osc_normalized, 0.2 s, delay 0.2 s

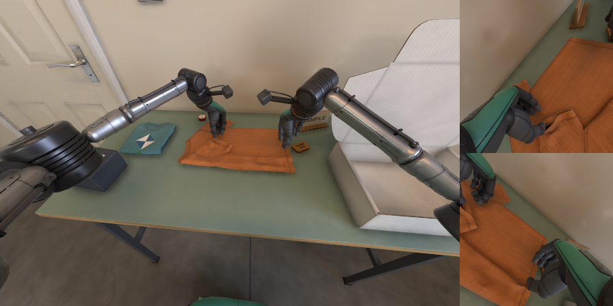R 599 -111 69, -14 -1 -99, 99 1 -14, 30, tips 15 24 124, 21 69 125, 4 69 125, -13 70 122, -28 72 109. L 666 120 35, -26 0 -96, -91 34 25, 23, tips 15 -28 124, 21 -66 125, 4 -66 125, -12 -66 122, -28 -68 109. Base. Head 7 33. Camera 179 10 424, 70 9 -71, 11 -99 -2

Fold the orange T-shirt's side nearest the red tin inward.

[0.000, 0.000, 0.000, 0.000, 0.000, 0.000, 0.38, 0.000, 0.000, 0.000, 0.000, 0.000, 0.000, 0.000, 0.000, 0.000, 0.000, 0.000, 0.000, 0.000, 0.000, 0.000, 0.052, 0.002, 0.077, -0.009, -0.144, 0.000, 0.51, 0.000, 0.000, 0.000, 0.000, 0.000, 0.000, 0.000, 0.000, 0.000, 0.000, 0.000, 0.000, 0.000, 0.000, 0.000, 0.000, 0.000, 0.000, 0.000, 0.000]
